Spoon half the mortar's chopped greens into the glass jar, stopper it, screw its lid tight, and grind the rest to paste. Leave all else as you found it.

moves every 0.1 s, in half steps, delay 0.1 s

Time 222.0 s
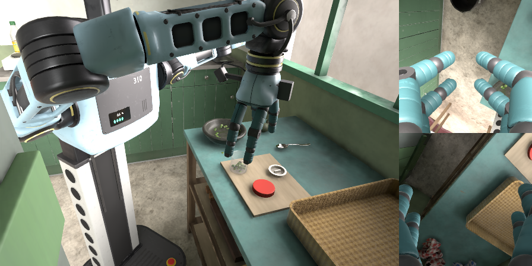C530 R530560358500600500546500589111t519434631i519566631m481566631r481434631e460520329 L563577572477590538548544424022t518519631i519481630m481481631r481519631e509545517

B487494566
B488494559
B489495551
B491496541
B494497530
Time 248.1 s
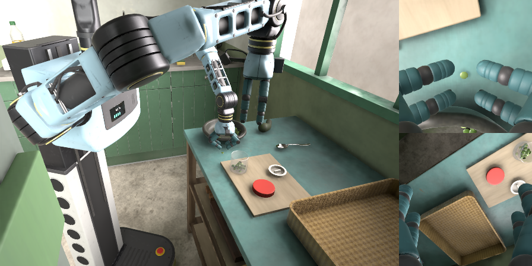C530 R534560385500600500523500597111t519434631i519566631m481566631r481434631e473520341 L529650469499600490400499498019t519518609i519482609m481482609r481518609e497541517

L497508501499500497500
hold
hold
L498498499
L498500499t500499500i500501500m500501500r500499500
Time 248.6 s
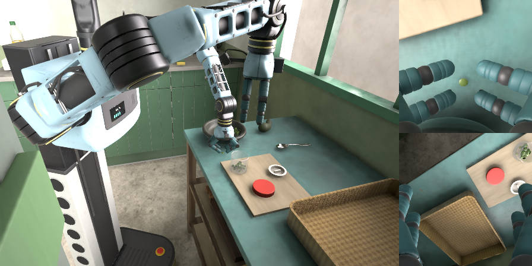C530 R534560385500600500523500597111t519434631i519566631m481566631r481434631e473520341 L529652470500599490400500498019t519518609i519482609m481482609r481518609e497542517

L498504499
L498508499
L498510499
L498510499
L500510500
L500510500
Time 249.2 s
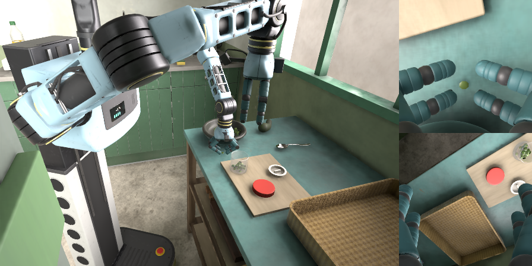C530 R534560385500600500523500597111t519434631i519566631m481566631r481434631e473520341 L529654470500599490400500498018t519517609i519483609m481483609r481517609e498543516

L498510499
L498510499
L497510501
L497512501
L497512501
